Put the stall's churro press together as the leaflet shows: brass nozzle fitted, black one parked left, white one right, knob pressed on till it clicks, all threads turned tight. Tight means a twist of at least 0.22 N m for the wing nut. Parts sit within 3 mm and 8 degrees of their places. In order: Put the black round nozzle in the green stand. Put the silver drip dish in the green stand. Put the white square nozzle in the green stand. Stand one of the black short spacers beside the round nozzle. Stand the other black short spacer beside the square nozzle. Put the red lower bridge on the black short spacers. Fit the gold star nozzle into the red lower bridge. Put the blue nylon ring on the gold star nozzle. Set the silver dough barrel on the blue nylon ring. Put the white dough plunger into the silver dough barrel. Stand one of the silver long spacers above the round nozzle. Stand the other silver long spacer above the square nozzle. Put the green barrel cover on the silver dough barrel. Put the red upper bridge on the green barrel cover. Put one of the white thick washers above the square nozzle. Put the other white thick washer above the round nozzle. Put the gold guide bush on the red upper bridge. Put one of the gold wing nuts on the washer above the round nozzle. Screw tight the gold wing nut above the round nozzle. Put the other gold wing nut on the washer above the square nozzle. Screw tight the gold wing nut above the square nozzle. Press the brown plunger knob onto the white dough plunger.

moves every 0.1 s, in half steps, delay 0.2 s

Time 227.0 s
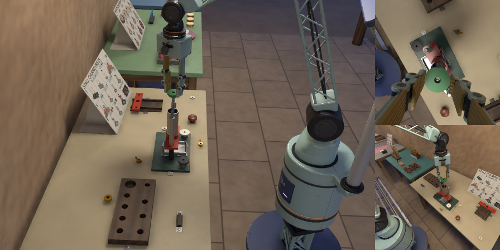C535 R492712617500600500420500560051e594570597

hold
hold
hold
R500510500
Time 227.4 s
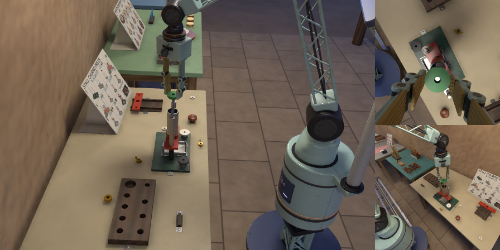C535 R492714617500600500420500560051e593571597

R500522500
R498538501
R500548500
R500554500
R500552500501500502500
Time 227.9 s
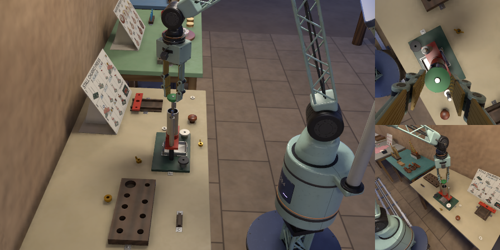C535 R492718617501600500420501560051e590572597

R500540500
R500530500
R500520500
R500516500
